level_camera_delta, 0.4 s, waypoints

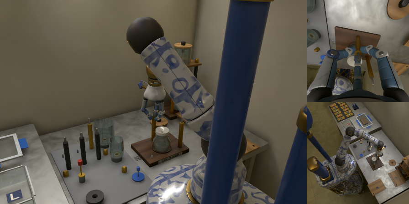R 19 536 969, 0 100 0, 97 0 23, 12, tips 0 -14 146, 13 7 146, -12 6 146. Base. Camera 676, 1 43 90, 100 -3 0

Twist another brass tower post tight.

R501501501500510500488t500511495i484491490m514492492 B500500500
